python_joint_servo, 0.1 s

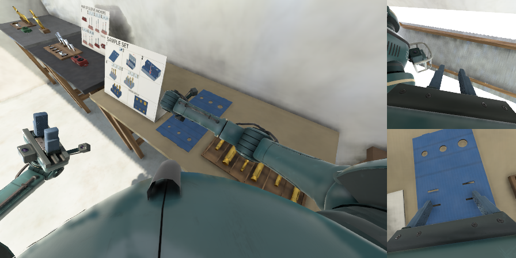R joints 49 0 -57 67 5 -100 92, 571 -73 32, 40 -41 -82, -71 -70 0, 96. L joints -2 57 -21 100 20 88 25, 346 278 290, 3 -58 81, 75 55 37, 34. Torso joints 402. Base. Head -9 52. Camera 104 -11 524, 61 -9 -78, -15 -99 0
right.servo_j([0.853, 0.005, -0.997, 1.177, 0.083, -1.740, 1.598])
right.gripper.move(0.096)
left.servo_j([-0.030, 0.995, -0.367, 1.744, 0.348, 1.534, 0.432])
left.gripper.move(0.034)
torso.move(0.402)
base.move(0.000, 0.000, 0.000)
head.move(-0.149, 0.900)

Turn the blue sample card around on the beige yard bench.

right.servo_j([0.851, 0.009, -1.021, 1.132, 0.091, -1.693, 1.622])
left.servo_j([-0.030, 0.994, -0.368, 1.743, 0.347, 1.535, 0.432])
head.move(-0.146, 0.898)
